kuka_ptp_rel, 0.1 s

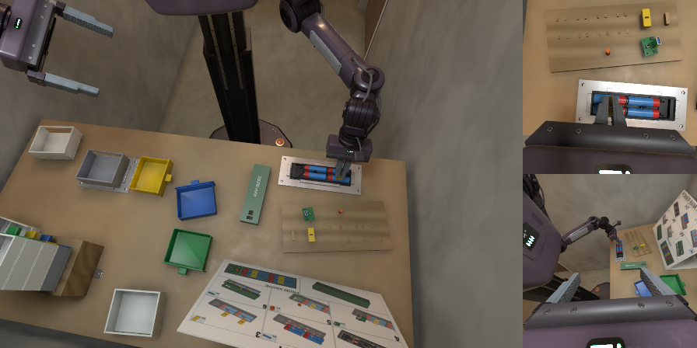R joints -38 73 60 141 -69 45 -109, 299 -173 449, 1 81 -59, 97 -14 -19, 110. L joints -20 -2 30 106 -50 -62 10, 375 323 50, 34 -7 -94, -21 -98 0, 5. Torso joints 874. Base. Camera 692 113 806, -40 -3 -92, 4 100 -5

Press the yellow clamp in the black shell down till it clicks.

R: PTP_REL {A1 0.00, A2 0.22, A3 -0.14, A4 -0.09, A5 0.22, A6 -0.07, A7 0.11}
L: PTP_REL {A1 -0.14, A2 0.38, A3 -0.57, A4 -0.61, A5 1.05, A6 0.53, A7 -0.45}
L: GRIP(7.7)
